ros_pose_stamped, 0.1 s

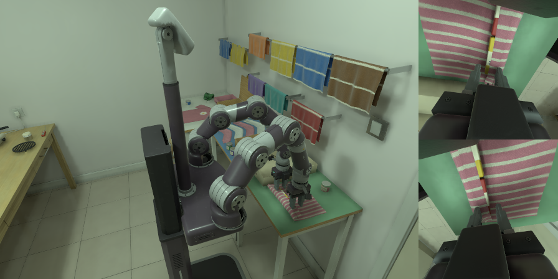R 448 -73 41, 0 0 -100, 100 -1 0, 34. L 446 65 41, -1 -1 -100, -100 0 1, 35. Base. Camera -153 -785 927, 23 83 -50, 95 -29 -6
right_pose: {position: {x: 0.4483, y: -0.0733, z: 0.0407}, orientation: {x: 0.711, y: 0.703, z: 0.001, w: 0.002}}
right_gripper: {position: 0.0345}
left_pose: {position: {x: 0.4458, y: 0.0652, z: 0.0408}, orientation: {x: 0.707, y: -0.707, z: 0.001, w: 0.006}}
left_gripper: {position: 0.0345}
base: {forward: 0.0000, left: 0.0000, turn_left: 0.000}

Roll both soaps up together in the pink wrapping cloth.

right_pose: {position: {x: 0.4523, y: -0.0729, z: 0.0404}, orientation: {x: 0.711, y: 0.703, z: 0.002, w: 0.002}}
left_pose: {position: {x: 0.4494, y: 0.0654, z: 0.0404}, orientation: {x: 0.707, y: -0.707, z: 0.001, w: 0.006}}
